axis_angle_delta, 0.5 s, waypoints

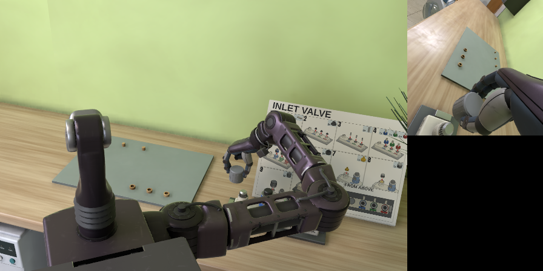R 368 -431 146, 1 0 -100, 78 62 1, 32, tips 13 17 104, 20 62 105, 5 61 105, -9 35 47, -18 35 43. Base. Camera -566 66 877, 79 -33 -51, -36 -93 5

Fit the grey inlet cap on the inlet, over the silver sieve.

position: -1.7 -1.9 -2.5; rotation: 0.00 0.29 0.96 1.9; gripper: 1.7; thumb: 0.2 2.1 -0.5; index: -0.1 -1.2 -0.3; middle: 0.1 -1.0 -0.4; ring: 0.0 0.1 0.0; little: 0.0 0.0 0.0
